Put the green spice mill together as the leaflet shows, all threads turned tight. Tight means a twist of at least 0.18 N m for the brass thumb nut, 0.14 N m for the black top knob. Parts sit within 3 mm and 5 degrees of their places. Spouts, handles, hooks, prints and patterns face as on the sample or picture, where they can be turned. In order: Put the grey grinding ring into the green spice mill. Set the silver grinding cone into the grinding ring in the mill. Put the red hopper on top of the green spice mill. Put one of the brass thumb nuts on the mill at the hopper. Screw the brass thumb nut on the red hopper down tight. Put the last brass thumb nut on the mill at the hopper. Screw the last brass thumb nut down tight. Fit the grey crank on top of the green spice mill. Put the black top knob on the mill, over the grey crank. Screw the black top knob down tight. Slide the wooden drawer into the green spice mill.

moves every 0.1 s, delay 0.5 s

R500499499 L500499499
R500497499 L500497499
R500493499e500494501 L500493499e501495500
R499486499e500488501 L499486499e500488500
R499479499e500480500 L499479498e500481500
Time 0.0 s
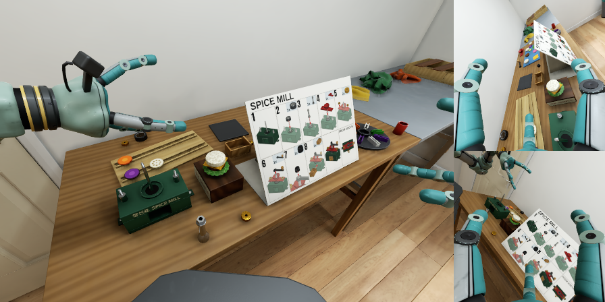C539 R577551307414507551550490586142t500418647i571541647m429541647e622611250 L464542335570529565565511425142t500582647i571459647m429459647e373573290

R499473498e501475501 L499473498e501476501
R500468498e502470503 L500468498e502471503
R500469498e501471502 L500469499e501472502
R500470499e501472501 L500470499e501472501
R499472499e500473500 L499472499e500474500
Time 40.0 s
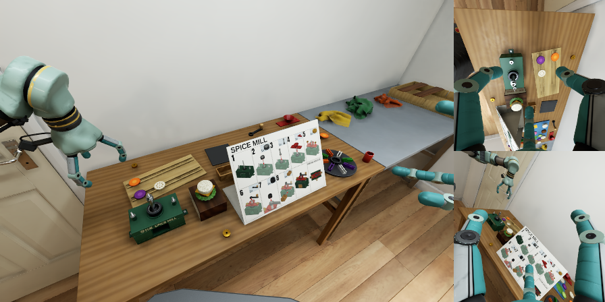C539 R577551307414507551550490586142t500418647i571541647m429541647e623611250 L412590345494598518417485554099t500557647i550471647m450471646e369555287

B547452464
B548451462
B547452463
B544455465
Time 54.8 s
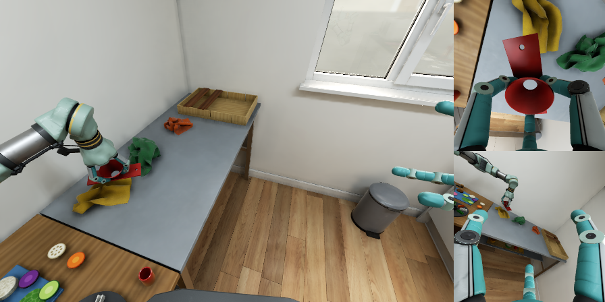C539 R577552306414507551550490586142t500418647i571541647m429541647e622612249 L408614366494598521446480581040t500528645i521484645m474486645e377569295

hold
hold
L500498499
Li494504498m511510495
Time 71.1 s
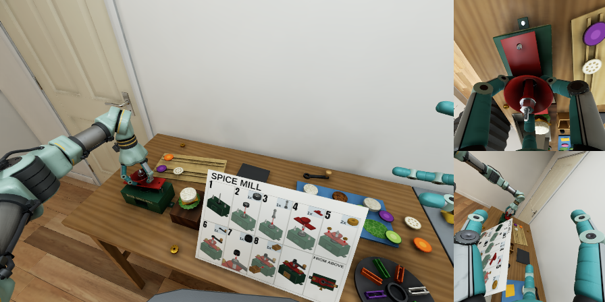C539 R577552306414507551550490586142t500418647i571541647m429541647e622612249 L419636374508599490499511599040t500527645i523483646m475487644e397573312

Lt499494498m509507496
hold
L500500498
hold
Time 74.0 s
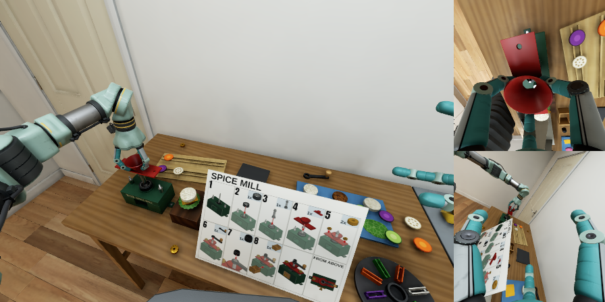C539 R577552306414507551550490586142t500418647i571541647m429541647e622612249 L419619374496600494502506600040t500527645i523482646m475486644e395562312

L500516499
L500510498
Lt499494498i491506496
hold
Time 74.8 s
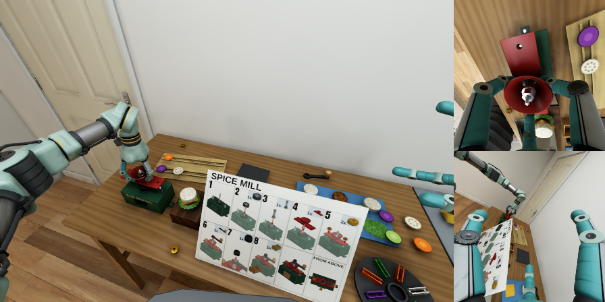C539 R577552306414507551550490586142t500418647i571541647m429541647e622612249 L419633374496600494503507600040t500527645i523482646m475486644e396569311

L500502499
L500504499
L499505499
L499505498
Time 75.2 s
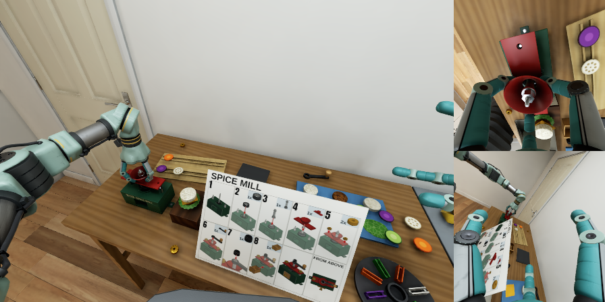C539 R577552306414507551550490586142t500418647i571541647m429541647e622612249 L419633374496600494503506600040t500527645i523482646m476486644e396569311

L499506498
L500506499
L500506499
L500505499
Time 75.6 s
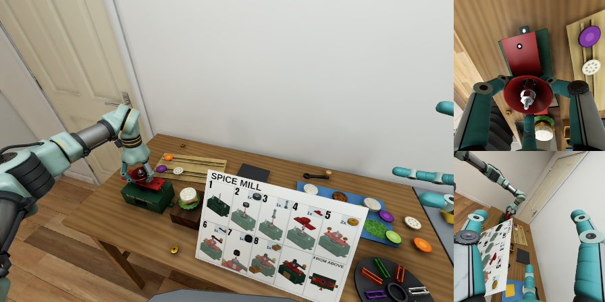C539 R577552306414507551550490586142t500418647i571541647m429541647e622612249 L419634374496600494503506600040t500526645i523482646m476486644e396570312

L500505498
L500504499
hold
hold
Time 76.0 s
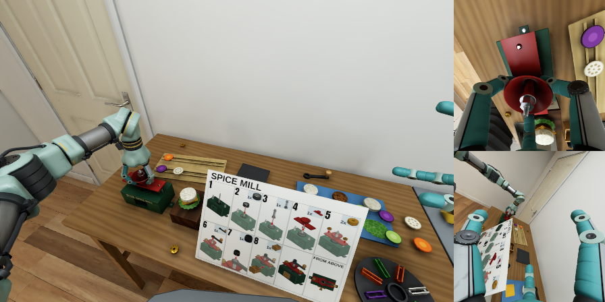C539 R577552306414507551550490586142t500418647i571541647m429541647e622612249 L419637374496600494503507600040t500526645i523482646m475486644e397571311

hold
L500499498t500497499i495503498m506503498
L499499498501500499500t500499500i499500500m501500500
Lt500502500i501499500m499499500
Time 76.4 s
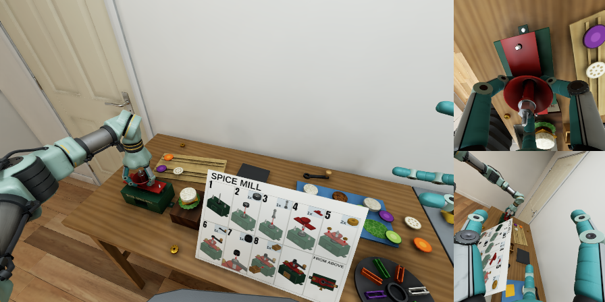C539 R577552306414507551550490586142t500418647i571541647m429541647e622612249 L419639374496600494502506600040t500526645i523482646m476486644e397573312

L499499498502500499500t500503500i502499500m497499500
L499499498502500499500t500504500i504498500m497498500
Lt500510501i509496500m492495501
L499499498502500499500t500518501i520492500m481489502
Lt500517501i523492500m481489502
L500500498502500499500t500512501i514496500m481490501
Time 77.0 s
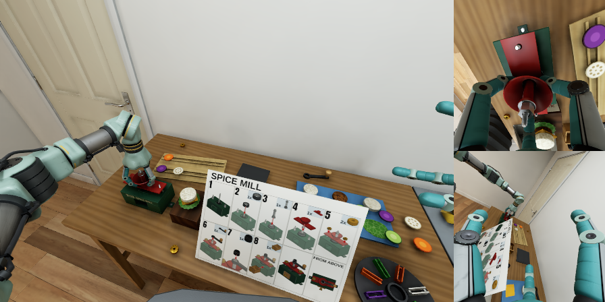C539 R577552306414507551550490586142t500418647i571541647m429541647e622612249 L419639374497600495503506600043t500528645i524481646m474485644e396573311

Li504499500m486492500
L500501498502500499500i498501500m489494500
hold
L500500498502500499500m496498501
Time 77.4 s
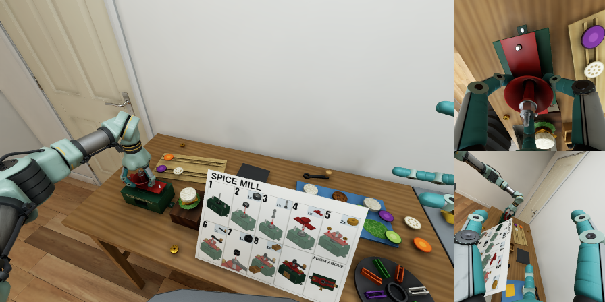C539 R577552306414507551550490586142t500418647i571541647m429541647e622612249 L419639374498600497503503600068t500541646i536476646m465479645e394573310

Lm499499501
Lm501501501
Lm502501501
Lm504502501
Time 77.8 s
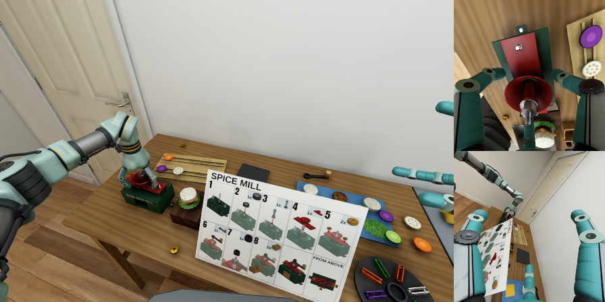C539 R577552306414507551550490586142t500418647i571541647m429541647e622612249 L419639374499600499503501600090t500549647i545474646m450471646e393574309

Lm505503501
Lm505503501
Lm506503500
L499497499t500495500i495503500m504502500
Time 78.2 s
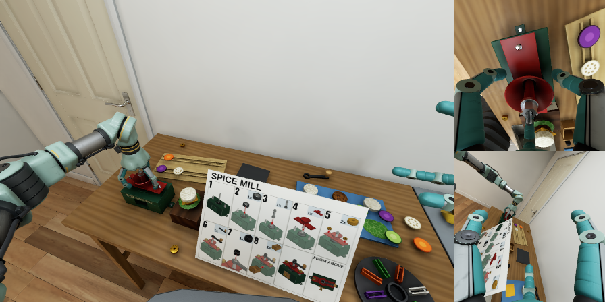C539 R577552306414507551550490586142t500418647i571541647m429541647e622612249 L419638374500600500503500600090t500550647i544475646m449471647e392574309

L499482499t500488500i489506501m510506500
L499463498t500488500i490506500m510506500
L500442498501502500500t500494500i490506500m510506500e496472503
L503436493500506500500t500498500i495503500m510506500
L514447478500512500500t500492498i492505498m509505498
L525469460500517500500t500478493i477513491m523513492
L534494446500520500500t500499500i499501500m502501500
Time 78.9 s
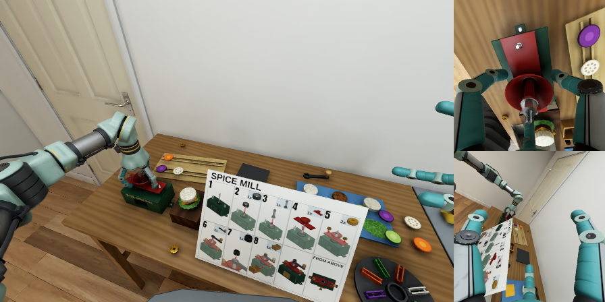C539 R577552306414507551550490586142t500418647i571541647m429541647e622612249 L419636374500600500503500600075t500542647i538478647m456475647e392571308

L538511441499522500500t500505502i505497502m498499502
L540520439499523500500i512493504
L540523439499524500500
L540524439499524499500
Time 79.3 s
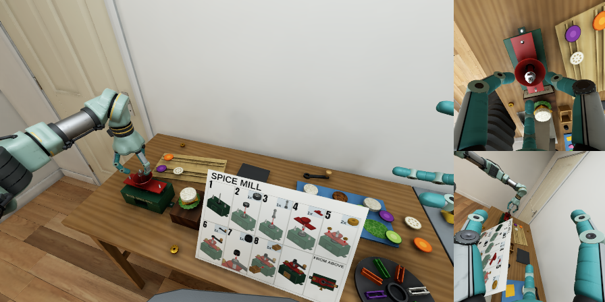C539 R577552306414507551550490586142t500418647i571541647m429541647e622611249 L422617370500600500511500599054t500534646i529484646m468482646e388562307

L539526441499523499500
L535534445499523499500
L531543452500522500500
L525551461500521500500
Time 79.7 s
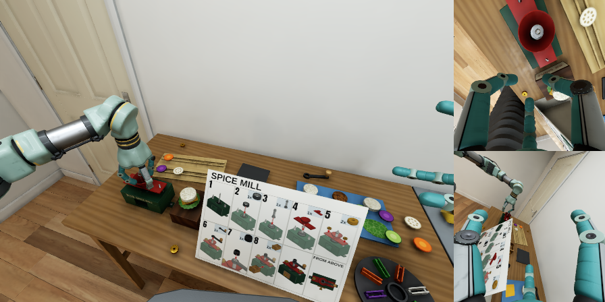C539 R577552306414507550550490586142t500418647i571541647m429541647e622611249 L435620351499600501537500593052t500534647i529483646m470483646e383566302

L520552470500518499500
L512547480499514499500
L506537489500510499500
L501522496500505500500
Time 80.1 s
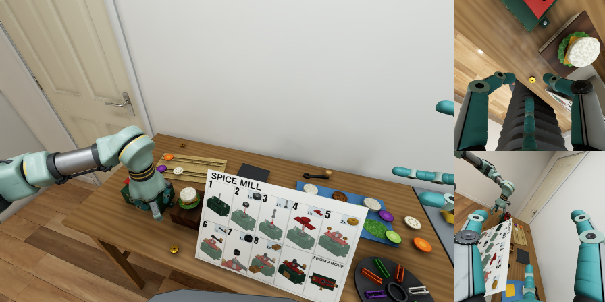C539 R577552306414507551550490586142t500418647i571541647m429541647e622611249 L448630331499600500561500579054t500534647i530483646m470483647e384573302

L499510498
hold
L499499499
hold
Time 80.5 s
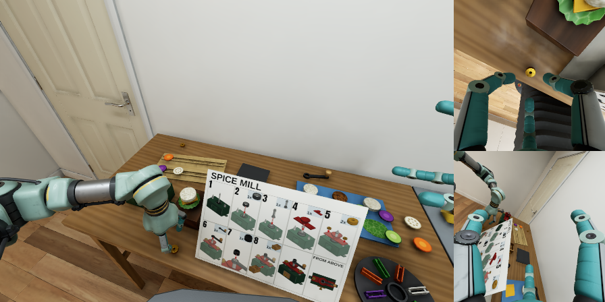C539 R577552306414507551550490586142t500418647i571541647m429541647e622611249 L455648321500600500576500565054t500534647i530483646m470483647e387583302

L500500500t500495500i496502500m504502500
L500508501
L500516502t500495500m504502500e503514496
L500522501t500495500i496502500m504502500e504517495
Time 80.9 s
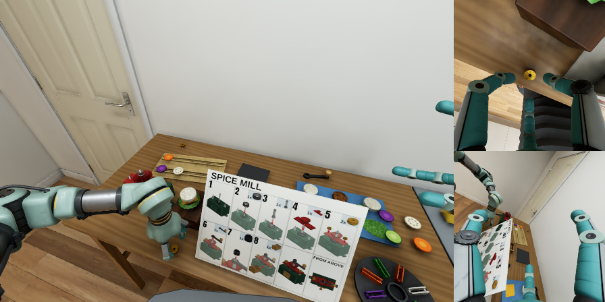C539 R577552306414507551550490586142t500418647i571541647m429541647e622611249 L455652321500600500578500562054t500534647i530483646m470483647e388585301

L499523500500500499500t500495500i496502500m504502500e503516494
L499520500t500495500m504502500
L499515499t500495500i496502500m504503500
L499508499t500495500i496502500m504503500
Lt500495500i497502500m504503500
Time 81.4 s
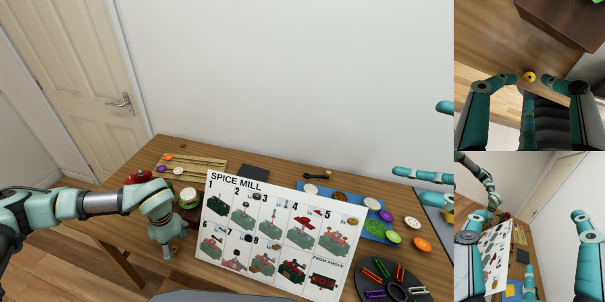C539 R577552306414507551550490586142t500418647i571541647m429541647e622611249 L455655321500600500578500562045t500529647i527484646m473485647e388588300

Lt500495500i496502500m505502500
Lt500495500i496502500m505502500
Lt500497500i496502500m505502500
Lt500501500i496503501m500500499
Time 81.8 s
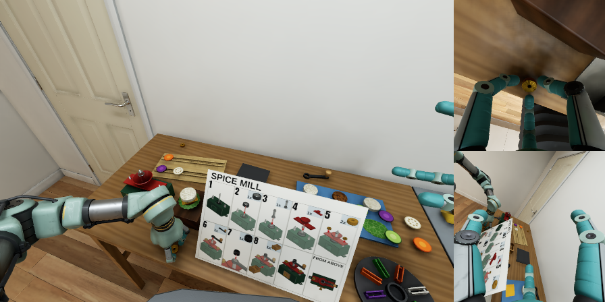C539 R577552306414507551550490586142t500418647i571541647m429541647e622612249 L455662322500600500578500562034t500523647i523487646m478487647e389591299

Lt500497499i498502499m503503498
Lt500493497i494504497m507505496
Lt500490496i492505495m511506495
Lt500493497i494504497m508505497
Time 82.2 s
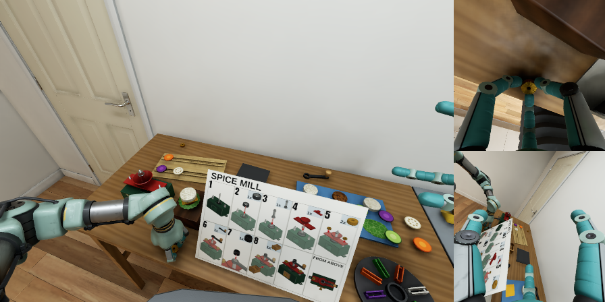C539 R577552306414507551550490586142t500418647i571541647m429541647e622612249 L455663322500600500578500562024t500518647i519489646m482489647e389591299

hold
Li494504497
hold
L500496499
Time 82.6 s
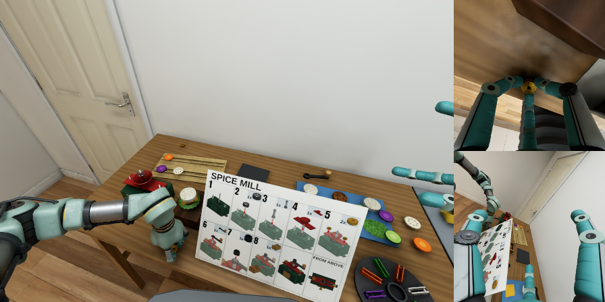C539 R577552306414507551550490586142t500418647i571541647m429541647e622612249 L455663322500600500578500562022t500517647i517490647m483490646e389591299

L500483499500499500500
L499469502500495500500
L495454511500487500500
L490446521500478500500
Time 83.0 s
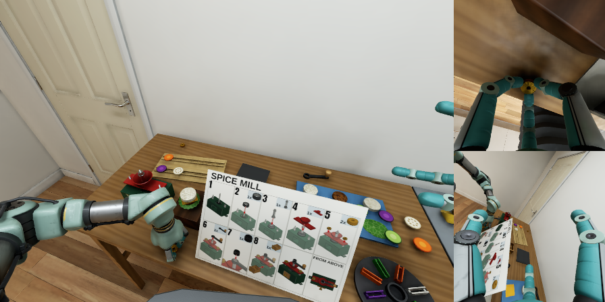C539 R577552306414507551550490586142t500418647i571541647m429541647e622612249 L455663322500600500578500562022t500517647i517490646m483490647e389591299

L486439531500470500500t500493497i493504496m507506496
L482438539500466500500t500492497i492505496m508507496
L478447550500463500500t500491496i491505495m509508495
L474459560500463500500m510508495
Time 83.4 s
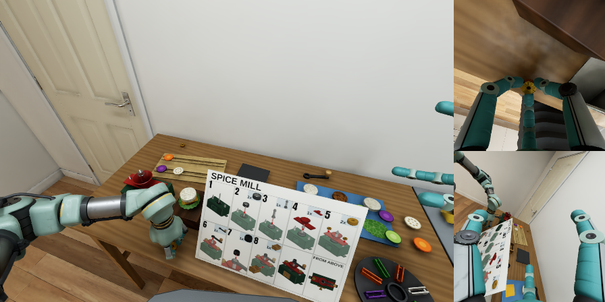C539 R577552306414507551550490586142t500418647i571541647m429541647e622612249 L454655323500600500575500567022t500517647i517490646m483490647e388587300

L471471568500463500500
L470479570500464500500
L471485566500465500500i492506496
L475493557500469500500
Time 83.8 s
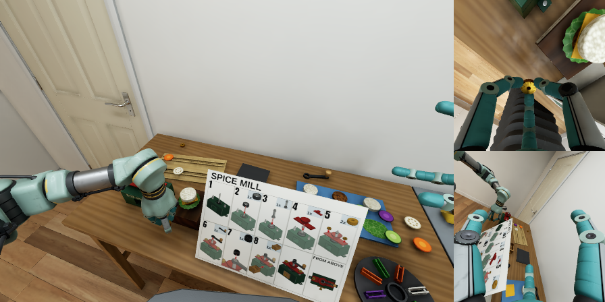C539 R577552306414507551550490586142t500418647i571541647m429541647e622612249 L450637333500600500549500587022t500517647i517490646m483490647e386579302

L484508536501477501500
L492521517501486501500
L498521503501493501500
hold
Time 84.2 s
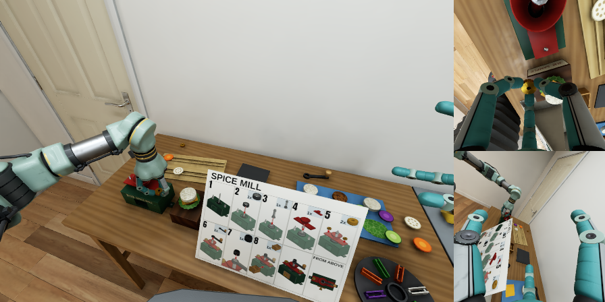C539 R577552306414507551550490586142t500418647i571541647m429541647e622612249 L439627359501600499502501600021t500517647i516490645m483491647e391571308

L500502498
hold
hold
hold
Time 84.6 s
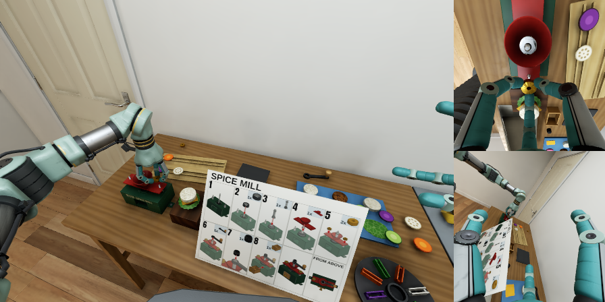C539 R577552306414507551550490586142t500418647i571541647m429541647e622612249 L435631369500600499480501598021t500517647i517490645m483491647e395573310

hold
L500500499
L500502499
L500504499
L500505498
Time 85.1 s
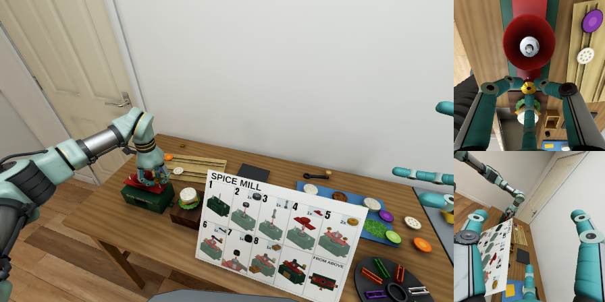C539 R577552306414507551550490586142t500418647i571541647m429541647e622612249 L435632369500600500479500598021t500517647i517490645m483491647e395574310

L500505499
L500505499
L500505499
L499505498
L499505498t500492496i494505497m509506496
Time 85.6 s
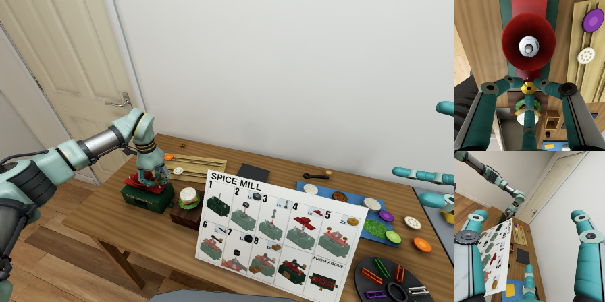C539 R577552306414507551550490586142t500418647i571541647m429541647e622612249 L435633369500600500479500598021t500517647i517490645m483491647e395575310

L499504499t500493497i496504499m507505497
L500503499
Li495504498
Li493505497
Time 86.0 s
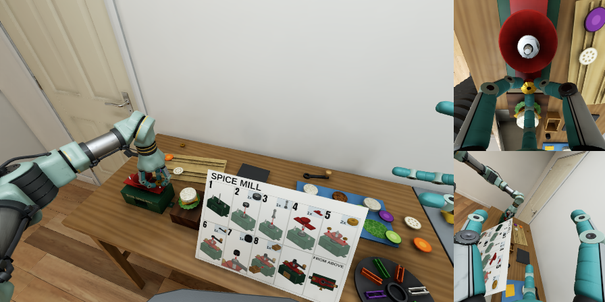C539 R577552306414507551550490586142t500418647i571541647m429541647e622612249 L435635369500600500479500598021t500517647i517490645m483491647e396576310

Lt500492496i492506496m508506496
Lt500491495i491506495m509507495
L500499499t500490496
hold
